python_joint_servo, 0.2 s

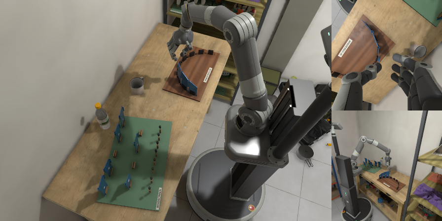R joints 33 23 -20 98 1 68 -104, 459 -401 274, 16 4 -99, 90 40 16, 27, tips 0 -26 176, 30 23 178, 0 24 178, -30 24 178. Torso joints 860. Base. Camera 361 697 1338, 9 -55 -83, -99 -15 0
arm.servo_j([0.576, 0.407, -0.357, 1.706, 0.020, 1.183, -1.819])
arm.gripper.move(0.027)
arm.move_thumb(0.000, -0.026, 0.176)
arm.move_index(0.030, 0.023, 0.178)
arm.move_middle(0.000, 0.024, 0.178)
arm.move_ring(-0.030, 0.024, 0.178)
torso.move(0.860)
base.move(0.000, 0.000, 0.000)

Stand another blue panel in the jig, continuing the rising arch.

arm.servo_j([0.494, 0.364, -0.360, 1.681, -0.041, 1.250, -1.696])
arm.move_index(0.030, 0.024, 0.178)
